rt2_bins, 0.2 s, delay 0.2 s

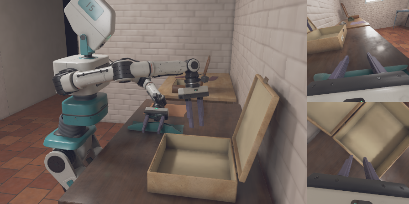R 647 -217 977, 14 -21 -97, -84 -54 -1, 40. L 416 -69 873, -5 -93 -36, -100 5 0, 69. Base. Camera 656 -1400 1416, -16 95 -28, 99 17 0

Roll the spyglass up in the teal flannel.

0 128 128 128 128 128 128 174 129 151 132 128 128 128 117 128 128 128
